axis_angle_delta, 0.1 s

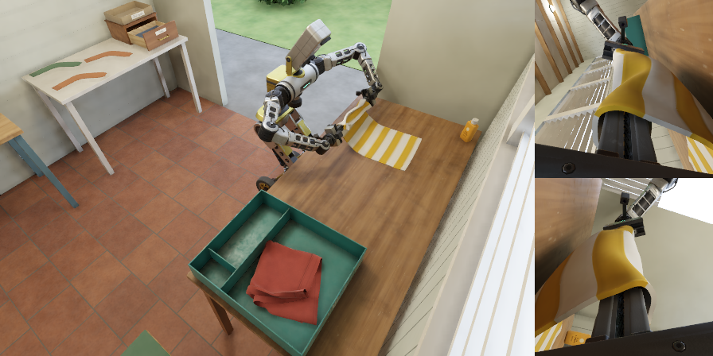R 420 -114 123, 0 100 0, -49 0 87, 3. L 417 117 121, 1 -100 0, 49 1 -87, 3. Base. Camera 944 -1368 1180, -44 51 -74, 79 61 -5

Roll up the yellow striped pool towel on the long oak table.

right position: 0.0 -0.1 -0.1; rotation: 0.00 1.00 0.00 8.8; gripper: 0.1
left position: 0.1 0.0 -0.1; rotation: 0.00 1.00 0.00 8.7; gripper: 0.0
base: 0.0 0.0 0.0
